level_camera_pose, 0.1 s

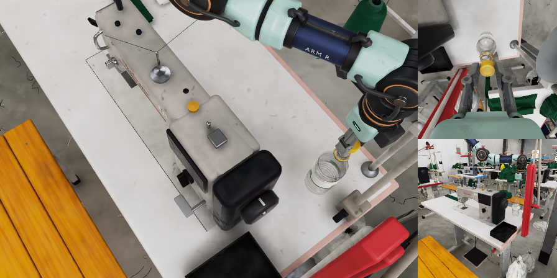R 264 690 281, 0 100 0, 88 0 47, 30. Base. Camera 1705, 0 92 39, 100 0 0
R566673320500600500588500547030 B500500500

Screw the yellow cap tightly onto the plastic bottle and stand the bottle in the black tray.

R566674320500600500588500547000
